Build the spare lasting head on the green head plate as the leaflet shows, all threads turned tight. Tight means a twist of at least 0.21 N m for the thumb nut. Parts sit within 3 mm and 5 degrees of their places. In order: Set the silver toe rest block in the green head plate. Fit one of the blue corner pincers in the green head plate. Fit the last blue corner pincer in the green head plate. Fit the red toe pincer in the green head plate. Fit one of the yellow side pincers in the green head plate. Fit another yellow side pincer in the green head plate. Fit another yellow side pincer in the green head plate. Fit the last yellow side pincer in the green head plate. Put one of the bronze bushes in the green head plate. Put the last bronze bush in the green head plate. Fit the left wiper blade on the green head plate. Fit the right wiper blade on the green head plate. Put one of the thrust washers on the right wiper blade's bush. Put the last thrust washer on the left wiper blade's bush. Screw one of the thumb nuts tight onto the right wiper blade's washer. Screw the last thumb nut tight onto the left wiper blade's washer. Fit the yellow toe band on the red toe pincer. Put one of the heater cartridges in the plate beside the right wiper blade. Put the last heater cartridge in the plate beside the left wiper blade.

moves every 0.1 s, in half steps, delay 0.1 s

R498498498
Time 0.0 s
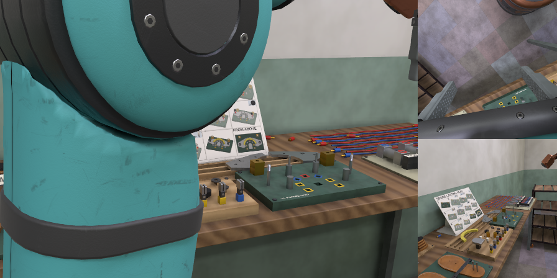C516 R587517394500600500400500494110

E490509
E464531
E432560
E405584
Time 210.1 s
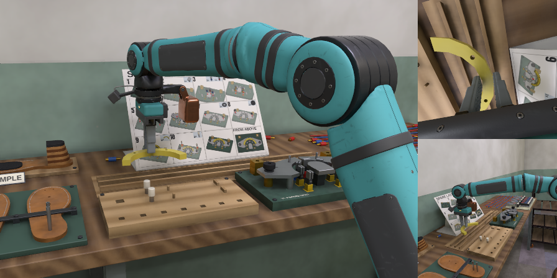C516 R469575503499600500464500593020

R637472499
R648490499
R649494497
R651494498
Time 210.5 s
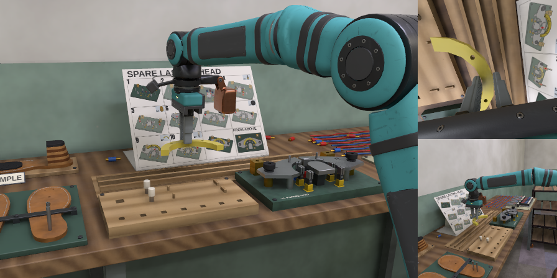C516 R493573503499600500464500593020

R651494498
R650494500
R650494500
R650494500
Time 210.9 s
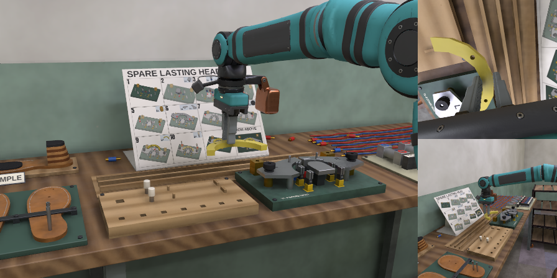C516 R520573503499600500464500593020

R648494499
R644494498
R637494499
R618494498
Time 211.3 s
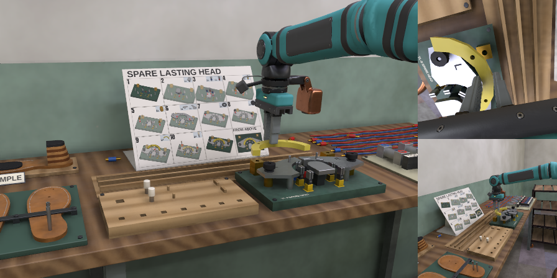C516 R550572503499600500464500593020

R597498499
R563506498
R537512499
R513512499
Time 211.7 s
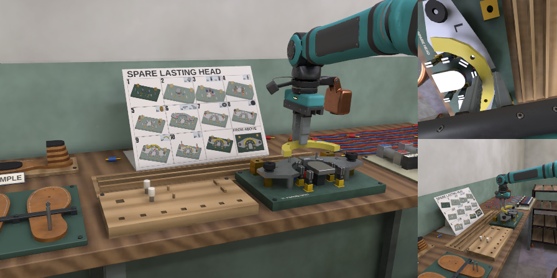C516 R561574503499600500464500593020

hold
hold
hold
R503498499
R503502499
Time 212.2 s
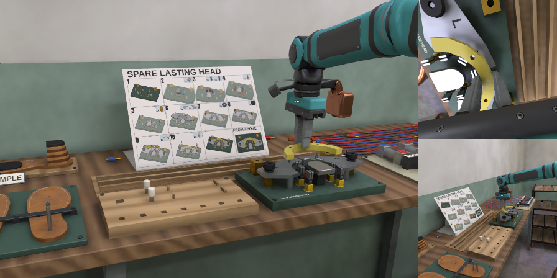C516 R561575503499600500464500593020

R503506499
R503508499
R503508499
R501508498502500501500
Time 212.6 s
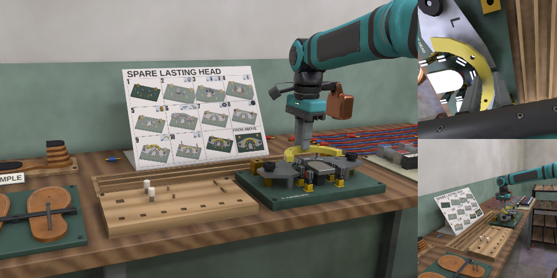C516 R561577503499600500464500593021

R501508498
R501510498
R501510496
R501508496
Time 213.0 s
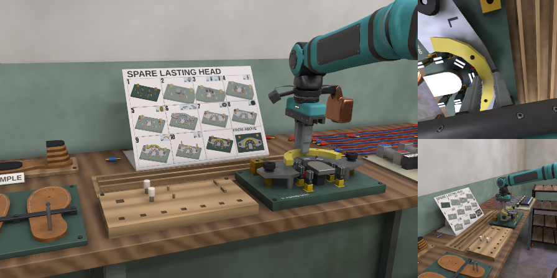C516 R561579503499600501464499593020

R501508498
R503508499
R503506499
hold
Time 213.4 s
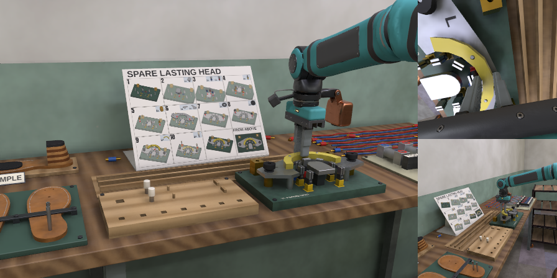C516 R561581503499600501464499593020

hold
R501498498500500500510
R501498498500500500505
hold
hold
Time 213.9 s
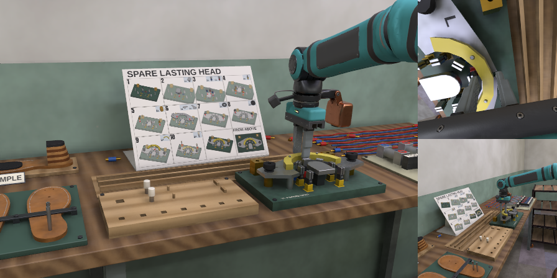C516 R561581503499600500464499593025

R501494496
R501480496
R498464495500498500500
R478448485500488500500
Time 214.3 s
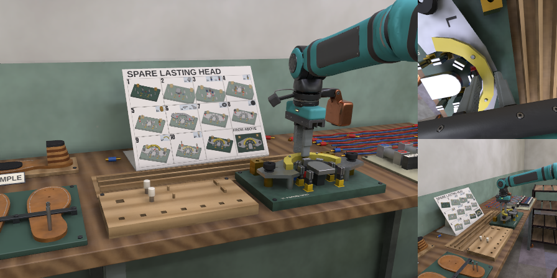C516 R561579503499600500464499593025

R451442472500476500500
R418458453500460500500
R394482440500448500500
R380498432500440500500
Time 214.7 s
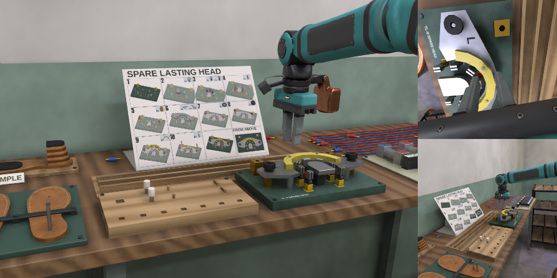C516 R545572495500600500440500580025

R377502432500438500505
R377504432499438502500
R379504431500438503500
R378502431500438503500
